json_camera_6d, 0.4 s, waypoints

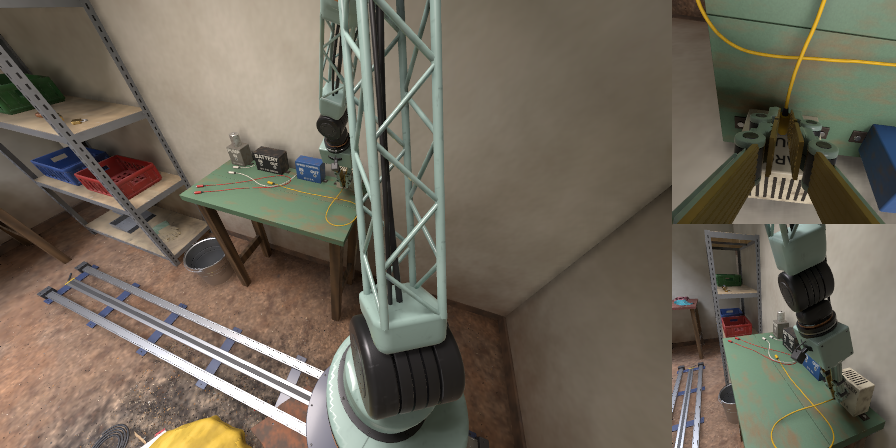R 40 -188 997, 14 39 91, -93 -26 25, 11. Base. Camera 628, 0 -71 -70
{"arm": {"position": [0.040, -0.188, 0.997], "rotation": [-0.335, 0.884, -0.327, -0.932, -0.258, 0.254], "gripper": 0.011}, "base": [0.000, 0.000, 0.000]}

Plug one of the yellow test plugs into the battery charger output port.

{"arm": {"position": [0.041, -0.187, 0.996], "rotation": [-0.334, 0.883, -0.330, -0.932, -0.258, 0.255], "gripper": 0.024}, "base": [0.000, 0.000, 0.000]}
